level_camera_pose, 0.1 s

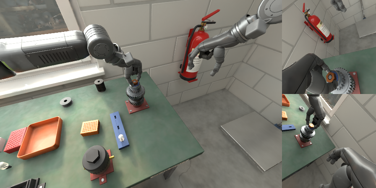R 220 246 373, 0 100 0, -74 0 67, 63, tips 15 7 124, 24 86 126, 6 86 126, -10 40 66, -21 39 59. L -42 314 397, 0 100 0, -68 0 -74, 13, tips 21 -29 124, 14 -69 126, 7 -45 63, -10 -43 56, -22 -42 51. Base. Head 10 32. Camera 480, -3 71 71, 100 4 0
R555562343500600500426500567063t500500500i500500500m500500500r500500500l500500500 L490579349500600500432500426013t500500500i500500500m500500500r500500500l500500500 B500500500 E500500

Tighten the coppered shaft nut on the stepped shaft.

Rr500500499l501500500 L490578349500600499433499426018t499506500i501497499m500500502r500500502l501500500
